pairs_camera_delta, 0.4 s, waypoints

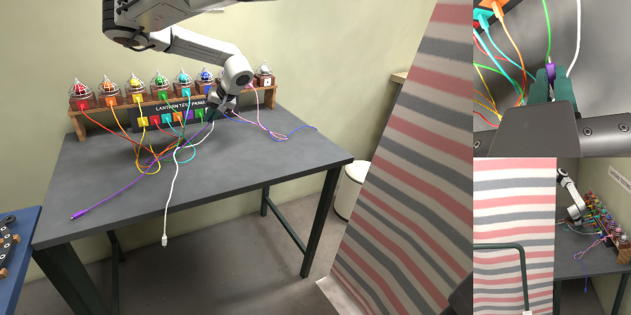R -102 -149 923, -49 52 70, 87 25 42, 11. Base. Camera 1309, 1 -83 -56

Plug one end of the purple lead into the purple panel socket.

position x=-46 y=-23 z=+62 rotation rx=-2.8 ry=-13.7 rz=+4.5 grip=-11 | base forward=+0 left=+0 turn_left=+0.0
